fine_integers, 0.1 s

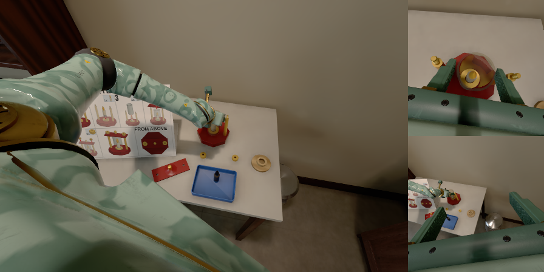R 374 -202 1448, 62 60 -50, 74 -67 11, 110. L 537 320 925, 66 14 -73, 21 -98 0, 68. Base. Head 37 53. Camera 91 44 1488, 48 36 -80, 60 -80 0
37426,-20230,144784,-22308,-10813,-13591,11000,53746,31970,92478,-28391,-2957,-11129,6751,0,0,0,6375,9288

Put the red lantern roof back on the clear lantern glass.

37449,-20236,144772,-22308,-10814,-13589,11000,53504,32010,93531,-28388,-2960,-11129,6751,2,1,1,6371,9287
